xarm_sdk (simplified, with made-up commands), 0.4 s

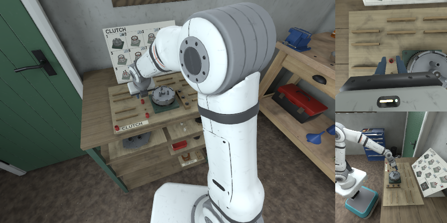R 529 339 69, 39 21 -90, 48 -88 0, 28. Camera 1 157 569, 65 6 -76, 10 -100 0
arm.set_servo_cartesian([529.2, 339.5, 68.9, 179.8, -25.9, 28.7])
arm.set_gripper_position(215)

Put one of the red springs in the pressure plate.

arm.set_servo_cartesian([529.2, 339.5, 63.3, 179.8, -25.9, 28.7])
